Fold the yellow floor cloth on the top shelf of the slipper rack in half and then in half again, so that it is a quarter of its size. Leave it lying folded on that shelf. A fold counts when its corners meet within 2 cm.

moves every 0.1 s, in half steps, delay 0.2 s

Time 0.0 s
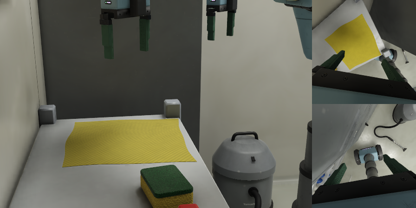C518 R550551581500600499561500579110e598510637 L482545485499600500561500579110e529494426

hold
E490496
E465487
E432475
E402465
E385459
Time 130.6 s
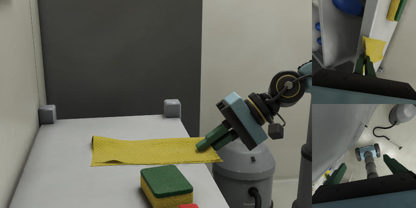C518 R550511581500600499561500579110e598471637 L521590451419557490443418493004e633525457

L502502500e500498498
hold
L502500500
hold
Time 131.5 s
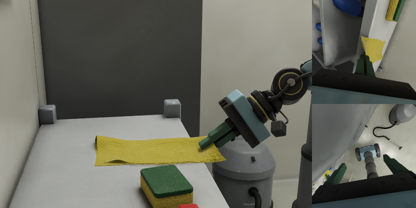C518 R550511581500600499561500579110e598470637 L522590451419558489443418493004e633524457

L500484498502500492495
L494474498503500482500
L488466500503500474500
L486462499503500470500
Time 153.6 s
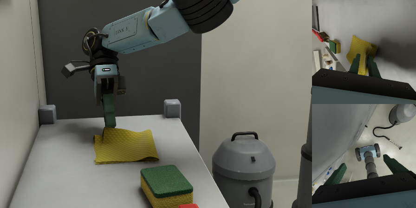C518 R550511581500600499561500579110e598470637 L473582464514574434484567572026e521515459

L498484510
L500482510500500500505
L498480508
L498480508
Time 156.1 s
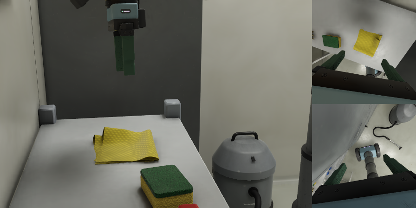C518 R550511581500600499561500579110e598470637 L482549456503599486479514597109e528450427

hold
hold
hold
hold
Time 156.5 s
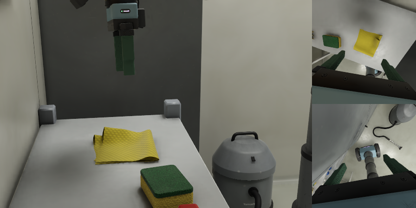C518 R550511581500600499561500579110e598470637 L482549456503599486479514597109e528450427

hold
hold
hold
hold
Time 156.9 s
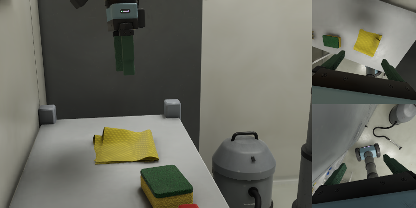C518 R550511581500600499561500579110e598470637 L482549456503599486479514597109e528450427

hold
hold
hold
hold
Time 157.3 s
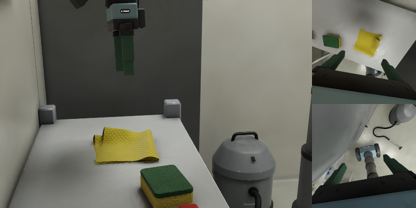C518 R550511581500600499561500579110e598470637 L482549456503599486479514597109e528450427

done
